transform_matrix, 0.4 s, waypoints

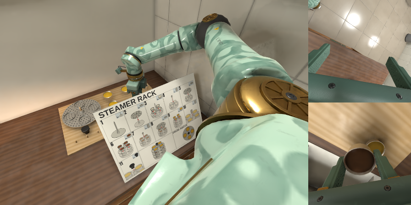R 454 -427 121, -1 -1 -100, 40 -92 1, 53. L 350 208 328, -19 48 -86, 4 88 48, 110. Base. Head -53 46. Camera 89 -65 608, 42 -56 -72, -80 -60 0
right matrix: 0.918 0.397 -0.010 0.454 0.397 -0.918 -0.010 -0.427 -0.013 0.005 -1.000 0.121; gripper: 0.053
left matrix: -0.981 0.042 -0.191 0.350 -0.056 0.876 0.479 0.208 0.187 0.480 -0.857 0.328; gripper: 0.110
base: 0.000 0.000 0.000
head: -0.933 0.798

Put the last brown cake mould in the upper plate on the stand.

right matrix: 0.914 0.405 -0.011 0.476 0.405 -0.915 -0.003 -0.361 -0.011 -0.001 -1.000 0.137; gripper: 0.048
left matrix: -0.983 0.035 -0.182 0.349 -0.055 0.881 0.470 0.208 0.177 0.472 -0.864 0.328
base: 0.000 0.000 -0.001
